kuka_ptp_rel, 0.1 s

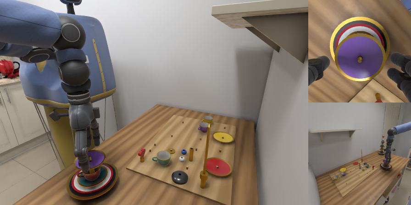R joints 121 62 -124 136 -76 5 28, 530 -351 136, 0 0 -100, -67 74 0, 104, tips 0 -64 176, 15 62 178, -15 62 178. Torso joints 663. Base. Camera 954 -623 475, -50 79 -35, 85 53 -1

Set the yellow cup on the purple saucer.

PTP_REL {A1 0.02, A2 -2.08, A3 1.37, A4 -0.29, A5 0.05, A6 1.37, A7 1.87}
GRIP(97.4)
SET_thumb({thumb_x 0.0, thumb_y 5.2, thumb_z 0.1})
SET_index({index_x 0.0, index_y -4.8, index_z 0.1})
SET_middle({middle_x 0.0, middle_y -4.6, middle_z 0.0})
